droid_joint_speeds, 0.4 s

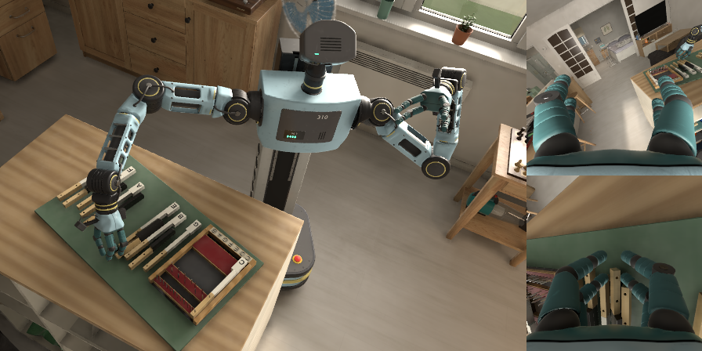R joints 20 101 -38 83 -65 47 -60, 464 -600 47, 48 3 -87, -66 -64 -39, 17, tips 19 -17 131, 19 17 131, -19 17 131, -19 -17 131. L joints 43 49 50 140 -69 97 -92, 279 257 440, 74 -67 -8, -63 -65 -42, 112, tips 19 66 131, 19 -66 131, -19 -66 131, -19 66 131. Torso joints 657. Base. Camera 1109 -341 1184, -63 14 -76, 8 99 12

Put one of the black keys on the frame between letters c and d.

[-0.01, -0.03, 0.02, -0.01, -0.03, -0.01, 0.01, 0.84, 0.000, 0.000, 0.000, 0.000, 0.000, 0.000, 0.000, 0.000, 0.000, 0.000, 0.000, 0.000, 0.00, 0.00, 0.00, 0.00, 0.00, 0.00, 0.00, 0.00, 0.000, 0.000, 0.000, 0.000, 0.000, 0.000, 0.000, 0.000, 0.000, 0.000, 0.000, 0.000, 0.000, 0.000, 0.000, 0.000]
